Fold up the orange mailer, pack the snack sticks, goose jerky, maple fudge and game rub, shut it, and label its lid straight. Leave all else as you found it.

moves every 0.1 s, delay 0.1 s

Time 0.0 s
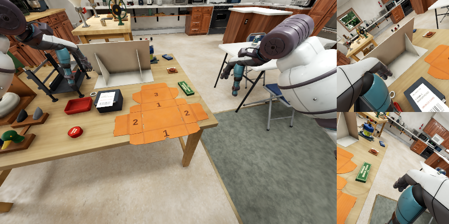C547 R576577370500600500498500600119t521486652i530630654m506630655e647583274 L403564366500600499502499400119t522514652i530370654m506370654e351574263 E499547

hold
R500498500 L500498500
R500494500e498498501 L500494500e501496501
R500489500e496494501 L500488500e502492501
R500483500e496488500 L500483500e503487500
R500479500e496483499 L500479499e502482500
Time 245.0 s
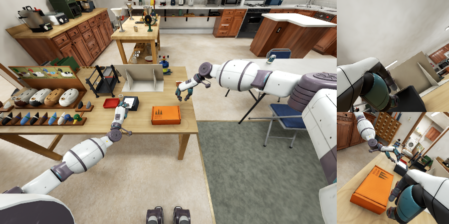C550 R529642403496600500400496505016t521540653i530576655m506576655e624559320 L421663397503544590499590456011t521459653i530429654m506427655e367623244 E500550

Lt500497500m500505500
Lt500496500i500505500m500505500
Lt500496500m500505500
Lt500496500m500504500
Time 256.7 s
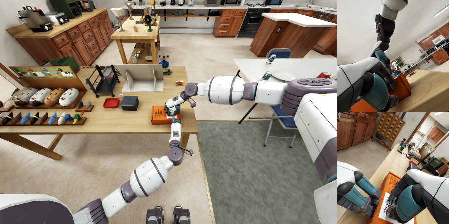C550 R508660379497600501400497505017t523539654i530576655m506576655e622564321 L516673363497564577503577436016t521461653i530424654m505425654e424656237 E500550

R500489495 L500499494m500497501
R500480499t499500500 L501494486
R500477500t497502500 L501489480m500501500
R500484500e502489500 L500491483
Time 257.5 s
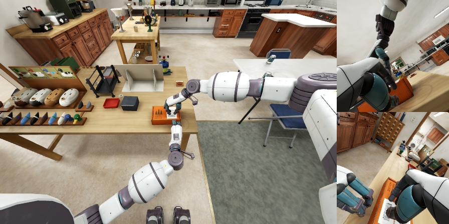C550 R509652378496600500400496505016t522540654i530576655m506576655e624560320 L516670357497564577503577436017t521460653i530424654m505423655e423656232 E500550

hold
hold
L500501498
hold
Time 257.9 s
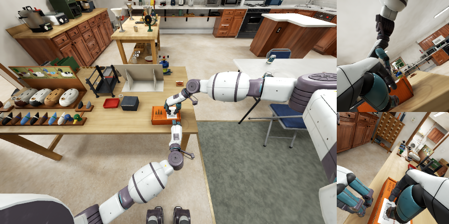C550 R509652378496600501400496505016t522540654i530576655m506576655e624560321 L516670357497564577503577436017t521460653i530424654m505423655e423656233 E500550

L501501499
hold
hold
hold
R509490500t499498500i500503500m500503500 L493490495t500504500i500495500m501496499e491498498
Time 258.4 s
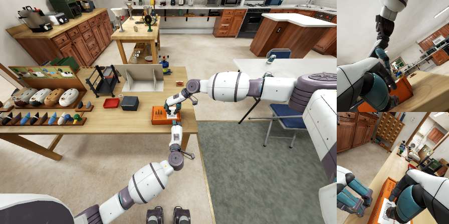C550 R509652378496600500400496505016t522540654i530576655m506576655e624560321 L516670356497564577503577436017t521460653i530424654m505423655e423656232 E500550

R519479501t499494500i500506500m500506500 L485478490t500508500i500492500m501492499e482496494
R532467502500502500500t499491500i500509500m500509500 L475466485499501500500t500511500i500489500m500490500e472493490
R539465500500504501500t500489499i500510500m500510500 L468462483498502500500t500511500i500489500m500489500e465490489
R547468500500511503500t500489499i500511500m500511500 L457464487497504501500t500510500i500491500m500491500e450483493
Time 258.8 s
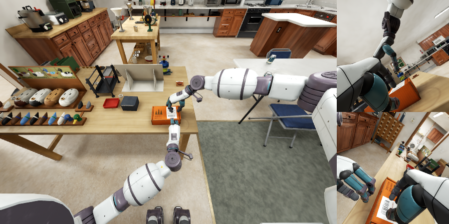C550 R518643378496600501400496506030t521533654i530583655m506583655e633554314 L509660352497565576502576435035t521469653i530414654m506415654e413654229 E500550

R549474501501516505500t500492500m500508500 L448469493495506501500m500494500e437474499
R546483501501519506500t500495500 L443474497493508501500e426464503
R539487501501517505500 L441476498492509501500e423455506
R530491500500513504500 L443477499493509501500e424447507
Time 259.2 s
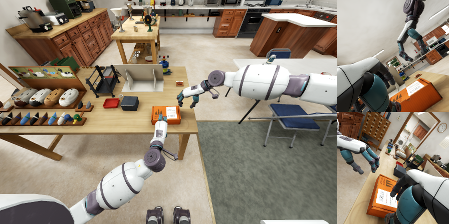C550 R536633379490599504404489528049t521523653i530593655m506593655e649549299 L489648349504570571495571430050t521477653i530407654m506407654e384640229 E500550

R521493501500509503500 L447479499493508500500e430443506
R511496500500505501500 L455481500494507500500
R504499500500502500500 L463485500495506501500
L472489500496505501500
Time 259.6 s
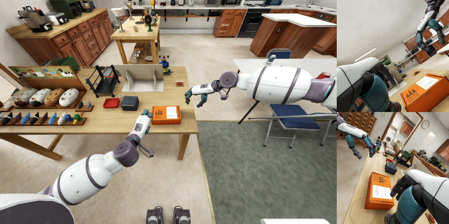C550 R543631379487599505409486538049t521523653i530593655m506593655e653548294 L469640348511577563486564425050t521477653i530407654m506407654e360618231 E500550

L479492500497503500500
L489496500
hold
L500500500
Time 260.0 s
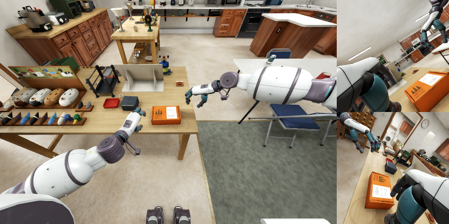C550 R543631379487599505409486538049t521523653i530593655m506593655e653548294 L462637347514579560483562423050t521477653i530407654m506407654e354610231 E500550

hold
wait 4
L500500501
hold
hold
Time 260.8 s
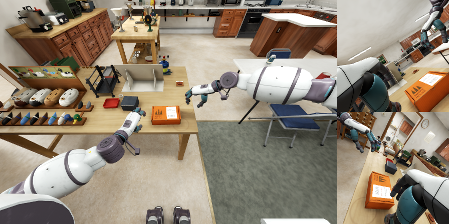C550 R543631379487599505409486538049t521523653i530593655m506593655e653548294 L462637348513579560483562423050t521477653i530407654m506407654e354610231 E500550

hold
hold
hold
hold
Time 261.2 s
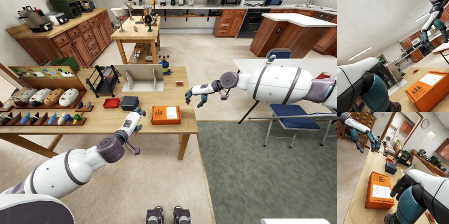C550 R543631379487599505409486538049t521523653i530593655m506593655e653548294 L462637348513579560483562423050t521477653i530407654m506407654e354610231 E500550

hold
hold
hold
hold
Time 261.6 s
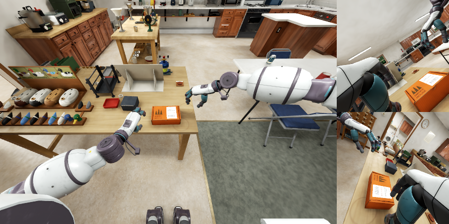C550 R543631379487599505409486538049t521523653i530593655m506593655e653548294 L462637348513579560483562423050t521477653i530407654m506407654e354610231 E500550

done
